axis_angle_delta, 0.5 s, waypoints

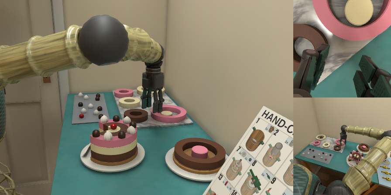R 729 -319 81, -1 0 -100, 18 -98 0, 55. Camera 105 -1199 481, 53 79 -32, 83 -55 2

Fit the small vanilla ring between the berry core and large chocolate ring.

position: 2.1 19.4 -0.2
